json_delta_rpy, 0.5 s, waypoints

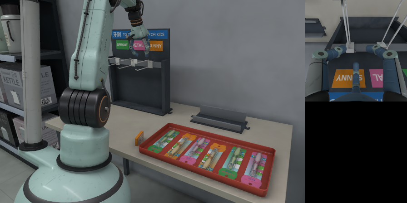R 515 180 351, 30 1 -96, 48 87 15, 56, tips 0 -36 146, 31 18 147, -31 18 147. Base. Camera -419 -503 493, 78 53 -34, 55 -83 -3

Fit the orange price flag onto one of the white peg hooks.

{"arm": {"position": {"x": -0.4, "y": 1.2, "z": -0.2}, "rotation": {"roll": -0.2, "pitch": -0.3, "yaw": -0.2}, "grip": 0.40, "thumb": {"thumb_x": 0.0, "thumb_y": 0.0, "thumb_z": -0.2}, "index": {"index_x": 0.1, "index_y": 0.2, "index_z": -0.1}, "middle": {"middle_x": -0.1, "middle_y": 0.0, "middle_z": -0.1}}, "base": {"forward": -32.1, "left": 65.5, "turn_left": 0.1}}
